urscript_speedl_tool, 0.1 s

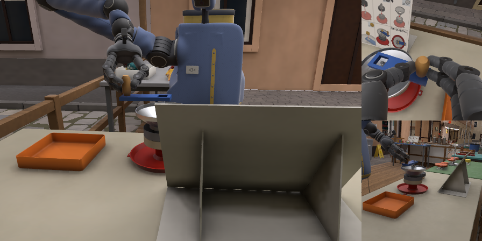R -161 150 778, 17 57 -81, -98 1 -20, 18, tips 0 -21 175, 15 19 176, -15 20 177. Base. Camera 1185, 0 32 95, 100 0 0

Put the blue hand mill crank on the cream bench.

speedl(in_tool([0.097, -0.115, 0.029, 0.00, 0.00, 0.00]), a=5)
rq_move(251)
set_thumb([0.000, 0.000, 0.000])
set_index([0.000, 0.000, 0.000])
set_middle([0.000, 0.000, 0.000])
set_base([0.000, 0.000, 0.00])
